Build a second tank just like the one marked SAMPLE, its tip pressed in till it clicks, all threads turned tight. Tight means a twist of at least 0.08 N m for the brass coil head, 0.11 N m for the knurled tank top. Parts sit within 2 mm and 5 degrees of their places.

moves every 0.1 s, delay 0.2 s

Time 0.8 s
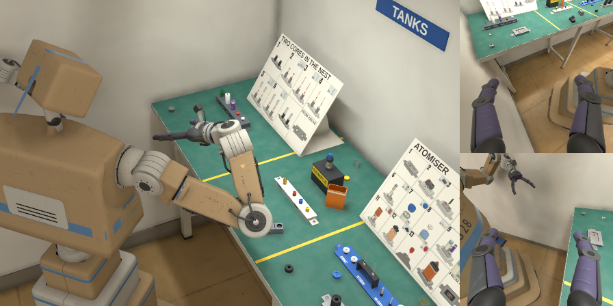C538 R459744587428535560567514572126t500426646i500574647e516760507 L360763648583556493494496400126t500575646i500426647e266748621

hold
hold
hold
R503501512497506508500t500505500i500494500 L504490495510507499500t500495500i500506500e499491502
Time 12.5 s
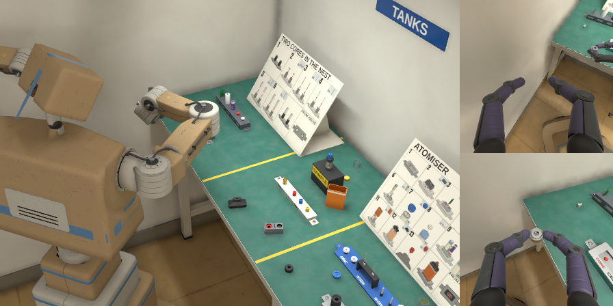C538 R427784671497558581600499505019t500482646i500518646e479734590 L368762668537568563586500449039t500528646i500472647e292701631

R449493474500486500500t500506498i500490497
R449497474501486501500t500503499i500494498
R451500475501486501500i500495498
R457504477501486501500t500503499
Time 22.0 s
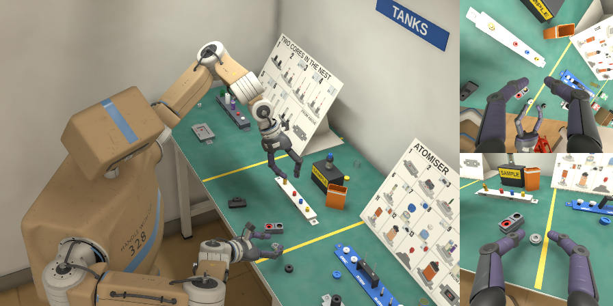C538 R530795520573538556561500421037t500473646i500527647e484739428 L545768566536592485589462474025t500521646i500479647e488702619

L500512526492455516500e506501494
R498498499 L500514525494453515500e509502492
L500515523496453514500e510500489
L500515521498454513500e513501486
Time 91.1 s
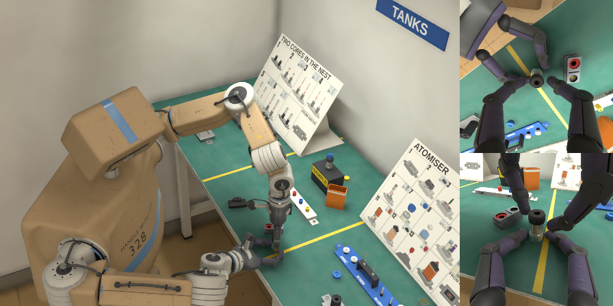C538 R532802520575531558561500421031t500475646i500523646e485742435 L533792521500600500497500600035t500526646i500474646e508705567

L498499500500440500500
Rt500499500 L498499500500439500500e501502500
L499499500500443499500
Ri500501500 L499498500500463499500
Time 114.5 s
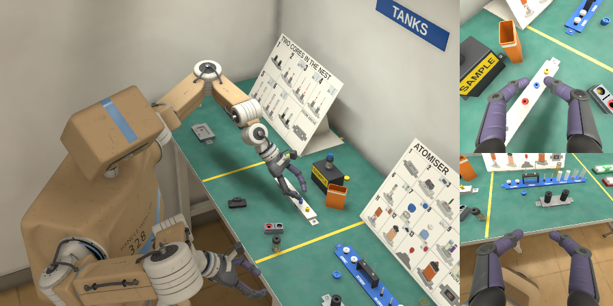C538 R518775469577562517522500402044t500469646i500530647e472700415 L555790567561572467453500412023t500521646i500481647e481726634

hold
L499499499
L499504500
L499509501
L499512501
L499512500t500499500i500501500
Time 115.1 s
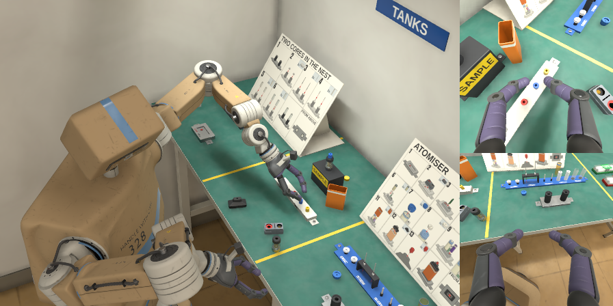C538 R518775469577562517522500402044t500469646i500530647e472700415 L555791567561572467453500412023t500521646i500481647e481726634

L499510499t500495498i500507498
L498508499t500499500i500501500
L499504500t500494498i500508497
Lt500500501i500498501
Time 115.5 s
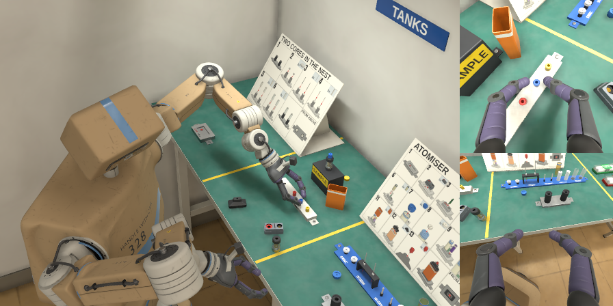C538 R518775469577562517522500402044t500469646i500530647e472700415 L555797567561572467453500412017t500518645i500484646e482728634

Lt500501501i500498501
Lt500498501i500501501
Lt500496501i500504501
hold
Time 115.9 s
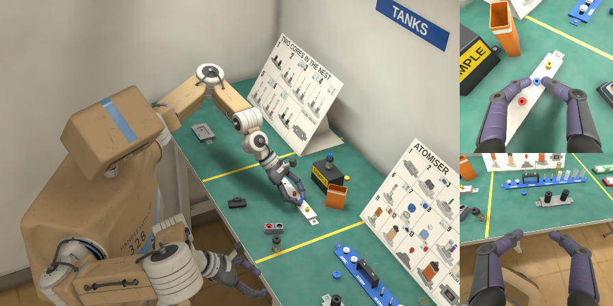C538 R518775469577562517522500402044t500469646i500530647e472700415 L555798567561572467453500412016t500516646i500484646e482729634

L499499499t500495500i500505500
Lt500494497i500509496
Lt500481490i500527485
Lt500471482i500541471
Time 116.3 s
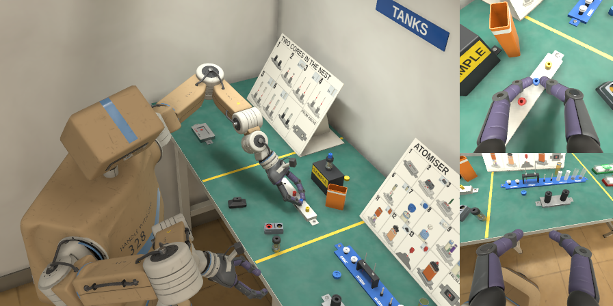C538 R518775469577562517522500402044t500469646i500530647e472700415 L555797567561572467453500412009t500513647i500487647e482729634

Lt500474485i500536476
Lt500481490i500529484
Lt500486494i500522489
hold
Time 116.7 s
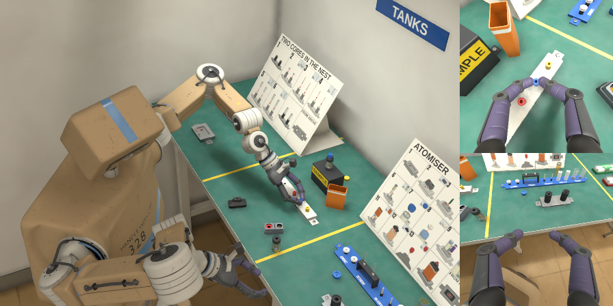C538 R518775469577562517522500402044t500469646i500530647e472700415 L555798567561572467453500412006t500511645i500489646e482729634

hold
L499495499
L499491499
L499484499500502500500
L497479497501504501500
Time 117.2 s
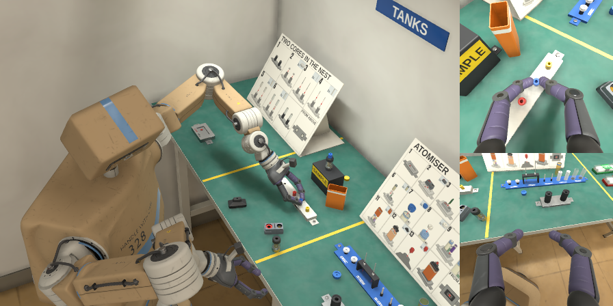C538 R518775469577562517522500402044t500469646i500530647e472700415 L555797567561572467453500412006t500512646i500489646e482728634

L493471487501509501500
L489467476501512501500
L484470465501514501500t500482491i500527486e510481490
L480476457500514501500t500478488i500531482e515479484
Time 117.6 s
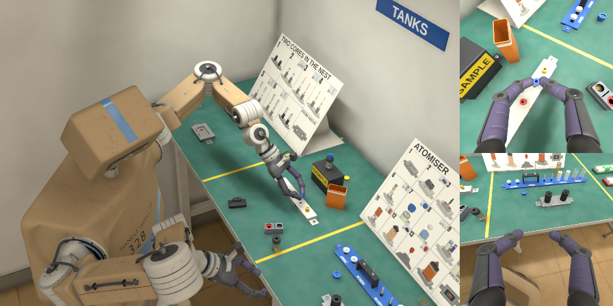C538 R518775469577562517522500402044t500469646i500530647e472700415 L553788564558573462445500416006t500512646i500489646e482724633

L478482451500514500500t500479489i500530483
L477489450500513500500t500484492i500524487
L477494450500513500500t500486493i500522489
L478499453499513500500t500484492i500524487
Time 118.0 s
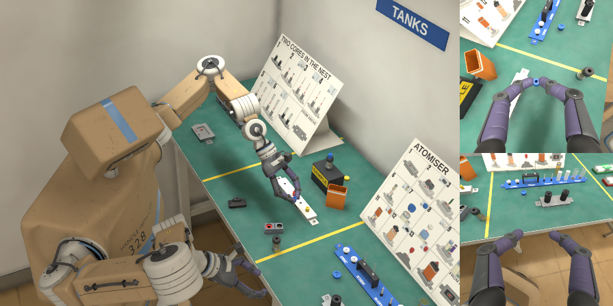C538 R518775468577562517522500402044t500469646i500530647e472700415 L545779545549573452430500429006t500511645i500489646e489716626

L480502458499513500500t500485493i500522489
L483505465499512500500t500484492i500524487e516499481
L488507474498509499500i500523488e512501485
L492509483499506499500i500524487e509504490
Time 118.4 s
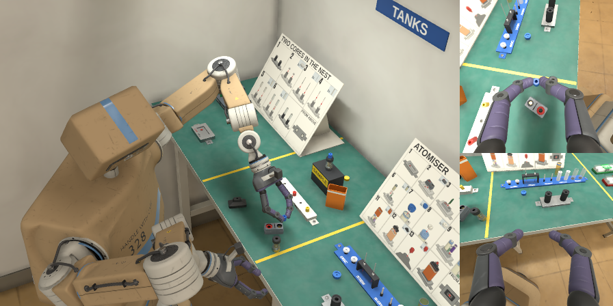C538 R518775469577562517522500402044t500469646i500530647e472700415 L536779526539573444418500443006t500512645i500489646e497714616

L495505491t500480490i500529484
Lt500485493i500522489
L498498499499500500500
hold
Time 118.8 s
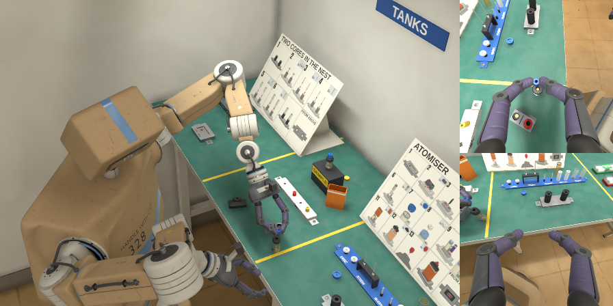C538 R518775469577562517522500402044t500469646i500530647e472700415 L533783520536572441414501449006t500511645i500489646e499715613

L499499500
hold
L499501500
L498502501
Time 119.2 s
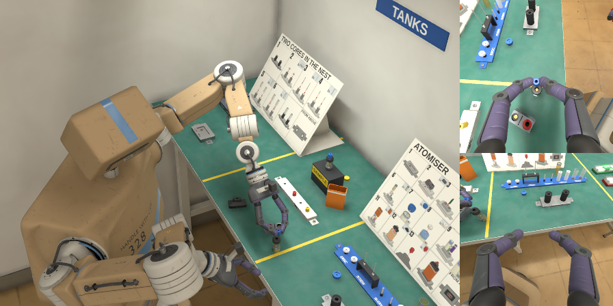C538 R518775469577562517522500402044t500469646i500530647e472700415 L533783520536572440414500449006t500512645i500489646e499715614

L497503502
L497503502
L497504501
L498504501
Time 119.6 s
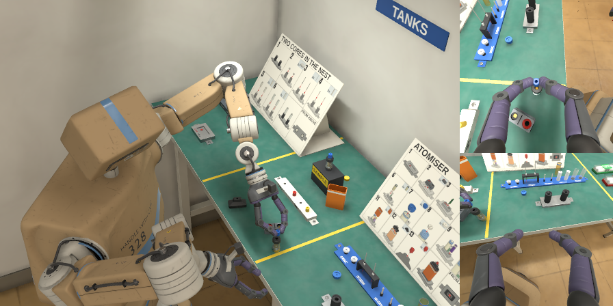C538 R518775469577562517522500402044t500469646i500530647e472700415 L533784521536572440414500449006t500512645i500489646e499716614

L498503501
L499503500
L499503499
L499503499
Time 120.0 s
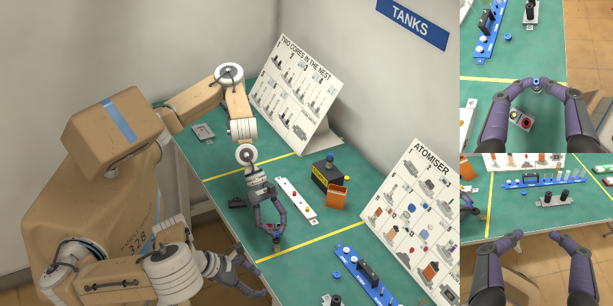C538 R518775469577562517522500402044t500469646i500530647e472700415 L533786521536572440414500449006t500512645i500489646e499718615

L498502500
L498501500
L499501499
L499501499
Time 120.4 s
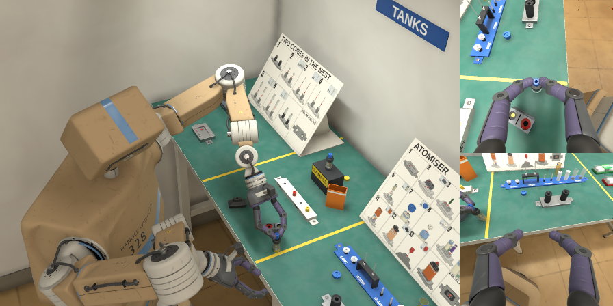C538 R518775469577562517522500402044t500469646i500530647e472700415 L533788521536572440414500449006t500512645i500489646e499719615

L499501499
L499501500
L499501500
L499502500t500484492i500524487
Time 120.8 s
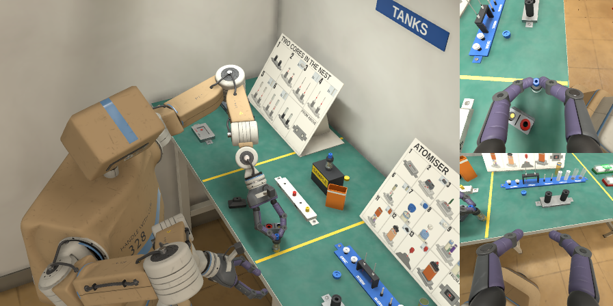C538 R518775469577562517522500402044t500469646i500530647e472700415 L533789521536572440414500449006t500512645i500489646e500719615

L499498499t500479489i500531482
hold
hold
hold
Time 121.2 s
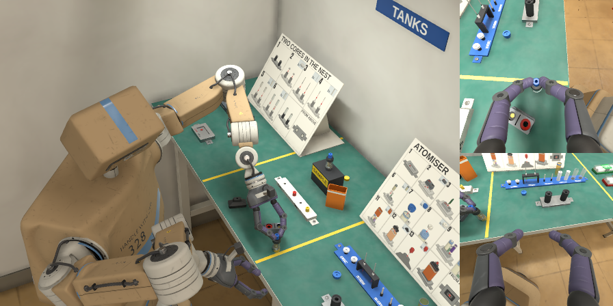C538 R518775469577562517522500402044t500469646i500530647e472700415 L533789521536572440414500449006t500511645i500489646e500719615

hold
hold
L499500499t500484492i500523488
L499502499t500485493i500522489
L499503499
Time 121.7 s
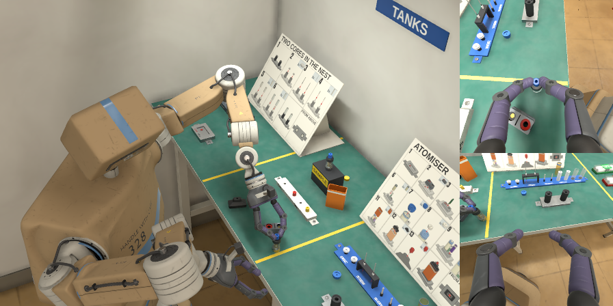C538 R518775469577562517522500402044t500469646i500530647e472700415 L533789521536572440414500449006t500511645i500489646e500719615

L499505499t500482491i500527486
L499506499t500479489i500531482
L499507499t500476486i500535478
L499508499t500473484i500539474
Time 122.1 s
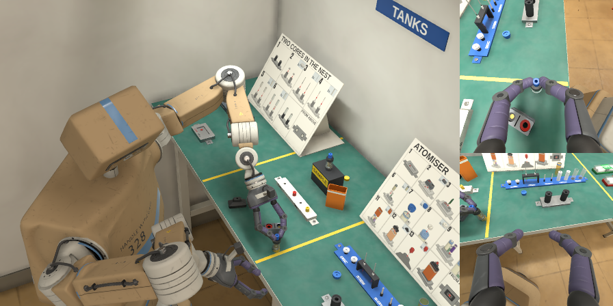C538 R518775469577562517522500402044t500469646i500530647e472700415 L533789521536571440414500449006t500511645i500489646e500720615

Lt500471482i500542470
L499509500t500469481i500543468
L498509500
L498509500
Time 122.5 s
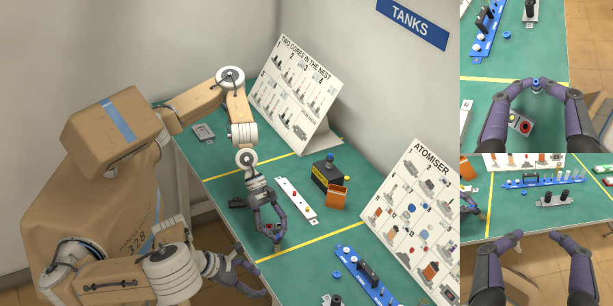C538 R518775469577562517522500402044t500469646i500530647e472700415 L533789521537571440414501449005t500511645i500489645e500721615

hold
hold
hold
L497505501
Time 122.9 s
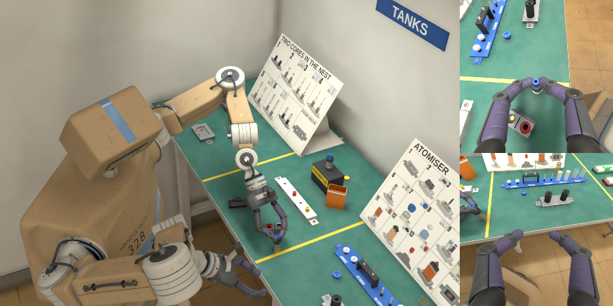C538 R518775469577562517522500402044t500469646i500530647e472700415 L533789521537571439414501449005t500511645i500489645e500721615

L497502501t500476486i500535478
Lt500491496i500513494
L498502500t500501500i500499500
Lt500503500i500497500
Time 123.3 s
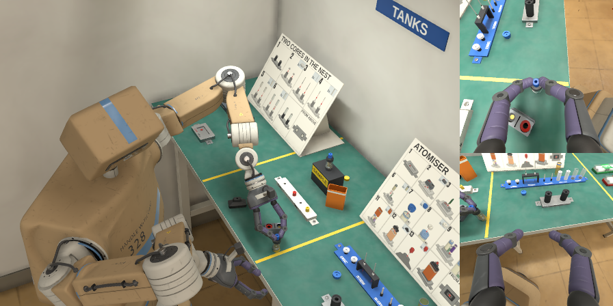C538 R518775468577562517522500402044t500469646i500530647e472700415 L533789521536571440414500449006t500511645i500488646e500720615

Lt500504500i500497500
hold
hold
hold
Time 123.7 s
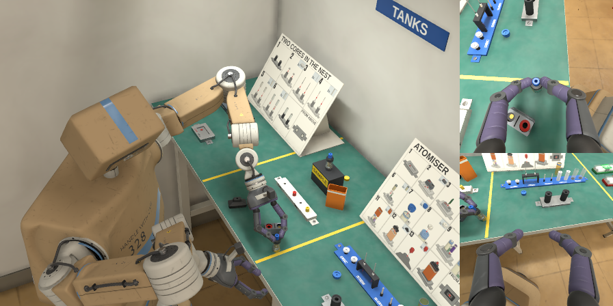C538 R518775469577562517522500402044t500469646i500530647e472700415 L533790521536572440414500449014t500516645i500485645e500721615

Li500498501
hold
L499497499
L499491499
L499484500
L499472502t500501500
L498463505t500507501i500494500
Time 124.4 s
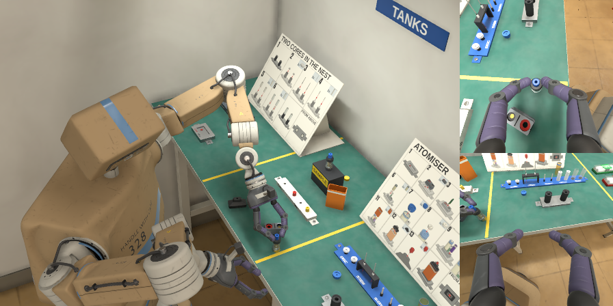C538 R518775469577562517522500402044t500469646i500530647e472700415 L533787521536572440414500449015t500516645i500484646e499719615

L496457516t500512501i500489500
L495456528e472485524
L495464535t500506500i500493500
L495475535
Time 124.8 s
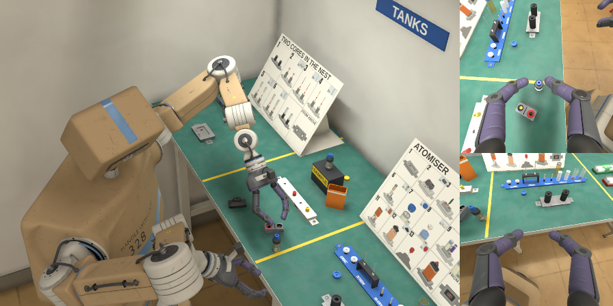C538 R518775468577562517522500402044t500469646i500530647e472700415 L532771528536571440414500449034t500526646i500475646e491712622

L496488529t500501500
L497496522
L498500511
L498499503
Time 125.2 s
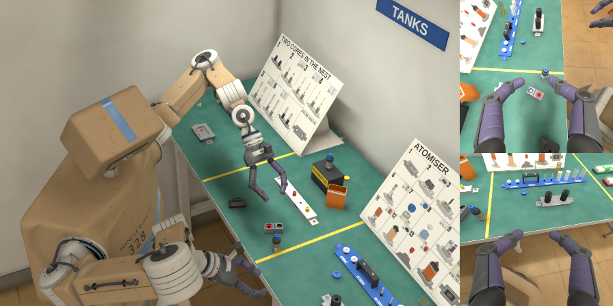C538 R518775469577562517522500402044t500469646i500530647e472700415 L530764541536571440414500449039t500528646i500472646e481715632

hold
hold
hold
hold
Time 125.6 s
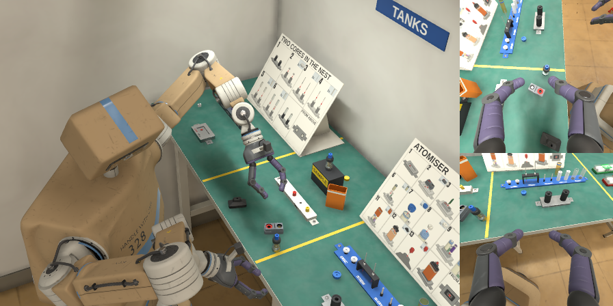C538 R518775468577562517522500402044t500469646i500530647e472700415 L530765542536572440414500449039t500528646i500472646e480716632

L499499500
hold
L499499500
hold
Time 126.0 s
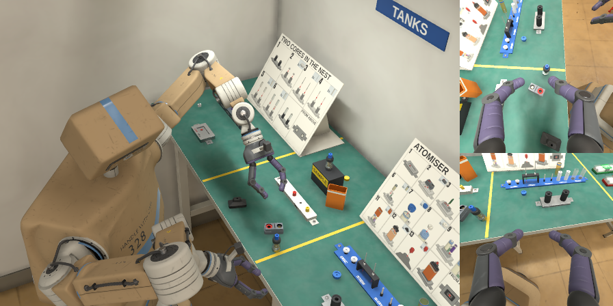C538 R518775469577562517522500402044t500469646i500530647e472700415 L530765542536572440414500449040t500528646i500472646e480716632

hold
hold
hold
hold
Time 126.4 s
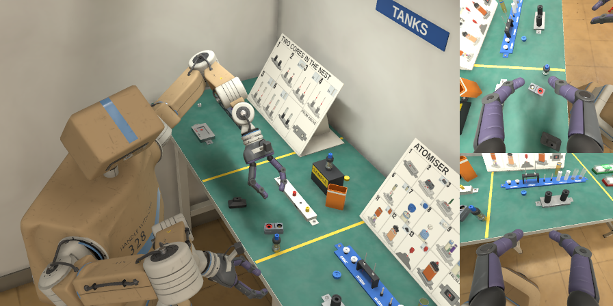C538 R518775469577562517522500402044t500469646i500530647e472700415 L530765542536572440414500449040t500528646i500472646e480716632

done
